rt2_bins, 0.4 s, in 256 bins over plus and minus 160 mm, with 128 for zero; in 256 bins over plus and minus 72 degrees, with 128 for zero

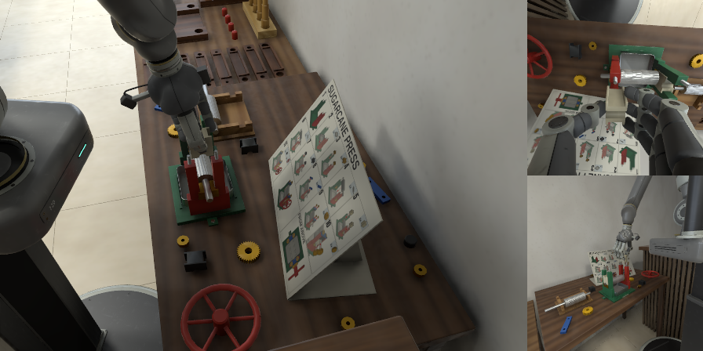R 338 229 252, 19 8 -98, -34 94 1, 28, tips 0 -26 175, 30 23 178, 0 26 178, -30 25 178. Base. Camera 532 -427 845, -6 68 -73, 100 9 0

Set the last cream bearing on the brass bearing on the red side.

0 128 128 107 129 129 129 233 128 128 128 128 128 128 128 128 128 128 128 128 128 128 128
